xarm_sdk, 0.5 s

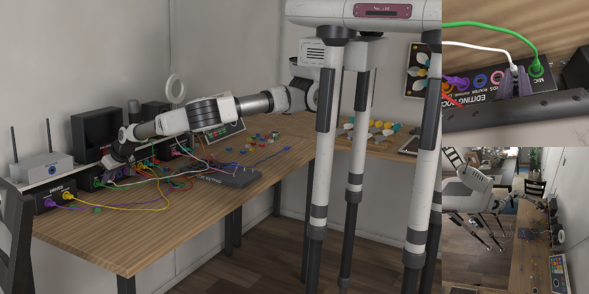R 876 268 41, 57 -1 -82, 0 100 -1, 11. Base. Camera -346 1354 665, 53 -79 -30, -83 -56 1
arm.set_servo_cartesian([876.1, 267.7, 40.9, -179.5, 34.9, -179.8])
arm.set_gripper_position(84)
base.move(0.0, 0.0, 0.0)

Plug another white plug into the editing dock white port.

arm.set_servo_cartesian([877.2, 267.9, 43.5, -179.4, 34.9, -179.8])
arm.set_gripper_position(177)
base.move(-0.4, -0.1, 0.0)
